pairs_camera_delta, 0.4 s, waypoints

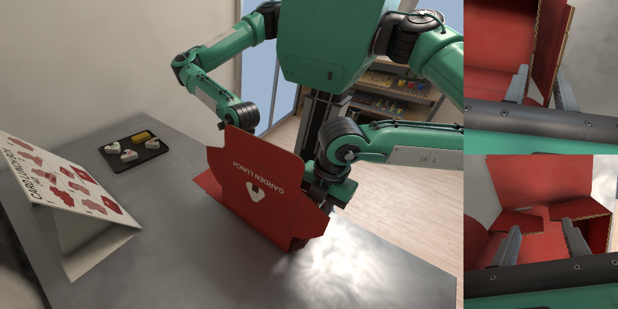R 25 69 698, -1 79 61, 67 -45 59, 55. L 205 138 540, 0 79 61, 72 42 -55, 33. Base. Camera 570, 0 -79 -62

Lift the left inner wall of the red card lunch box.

R: position x=-1 y=+4 z=+6 rotation rx=+0.4 ry=+0.3 rz=+0.0 grip=+1 | L: position x=+25 y=-12 z=-41 rotation rx=-2.9 ry=-1.6 rz=+2.2 grip=+6 | base forward=+0 left=+0 turn_left=+0.0
